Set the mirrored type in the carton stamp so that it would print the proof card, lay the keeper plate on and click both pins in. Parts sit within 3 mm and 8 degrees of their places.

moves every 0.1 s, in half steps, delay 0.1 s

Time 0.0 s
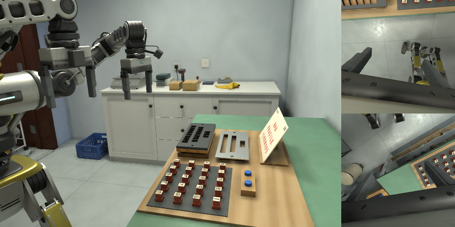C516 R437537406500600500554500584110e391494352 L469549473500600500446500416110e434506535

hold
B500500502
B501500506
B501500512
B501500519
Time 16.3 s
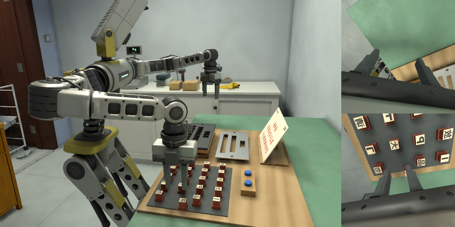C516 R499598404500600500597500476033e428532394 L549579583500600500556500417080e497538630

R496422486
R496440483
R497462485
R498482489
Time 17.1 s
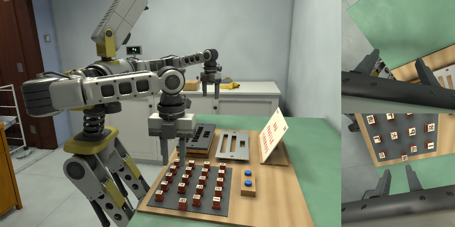C516 R498580400500600500597500476033e426531394 L549579583500600500556500417080e497538630

R508554497500504500500
R513572491500504500500
R518576488500504500500
R517562489e521496503
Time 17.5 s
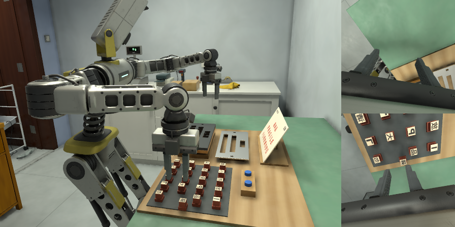C516 R500593399500600500596500474033e428532394 L549579583500600500556500417080e497538630

R513538491
R508516494
hold
hold
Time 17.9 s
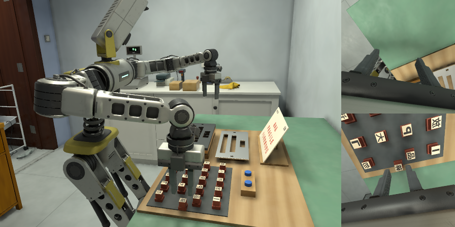C516 R502600397500600500596500473033e432531394 L549579583500600500556500417080e497539630

hold
R500518500
R499536498
R501538497
R500530500
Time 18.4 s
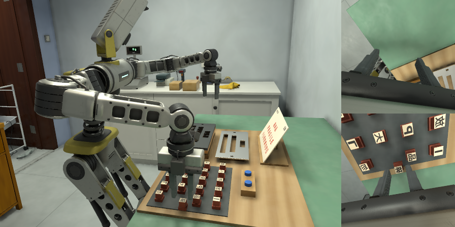C516 R502604397500600500596500473033e432532394 L549579583500600500556500417080e497539630

R500516500
hold
R500500500
R500500500500498500477
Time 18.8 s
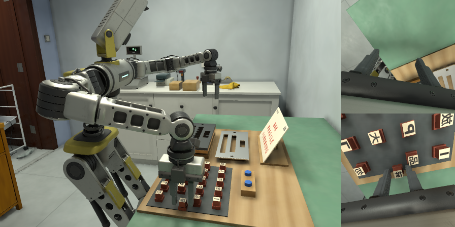C516 R502608397500600500596500473033e433533394 L549579583500600500556500417080e497539630

hold
hold
hold
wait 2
R500476500
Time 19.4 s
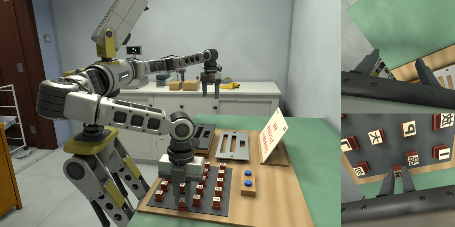C516 R502608397500600500597500474016e433533394 L549579583500600500556500417080e497539630

R499448503
R503420512
R508406526
R518422560
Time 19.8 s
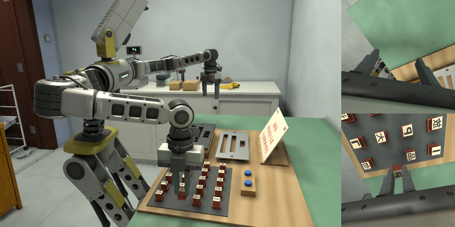C516 R502598398500600500597500474016e431532394 L549579583500600500556500417080e497539630

R526452593
R531480611e554470512
R535496616e568468519
R535500616e572470524
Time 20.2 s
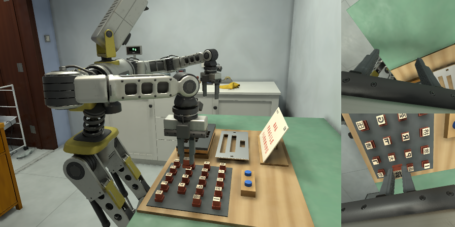C516 R508586416500600500597500474016e439526396 L549579583500600500556500417080e497538630

R533502617
R533502617
R533502617
R536500618
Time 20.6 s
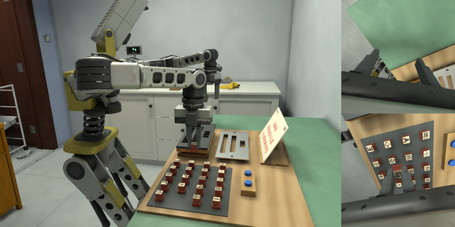C516 R515586442499600500597500474016e456521402 L549579583500600500556500417080e497538630

R535500616e581480564
R535500616
R534500615
R534502615
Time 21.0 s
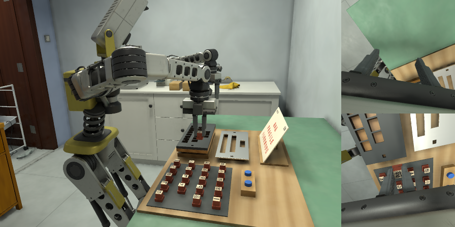C516 R523586468499600500596500474016e475517417 L549579583500600500556500417080e497538630

R533502613
R528506599
R523510581
R517514554501502497500
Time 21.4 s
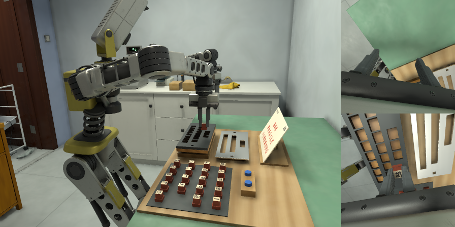C516 R529587493499600500597501474016e488518435 L549579583500600500556500417080e497538630

R510516532
R503510512500500500500
R501502502
hold
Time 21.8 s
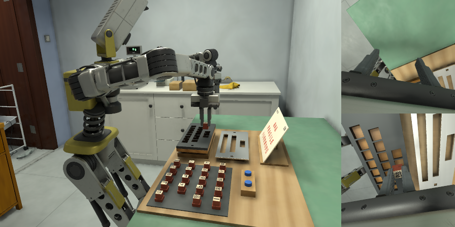C516 R532590501500600500596500473016e492520443 L549579583500600500556500417080e497538630

hold
R503514501
R506528501
R503532501
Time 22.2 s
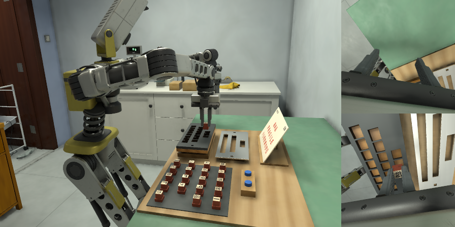C516 R532591501500600500596500473016e492520443 L549579583500600500556500417080e497538630

R500528500
R500524500e502506503
R502518499e502504503
R503510501e501502502
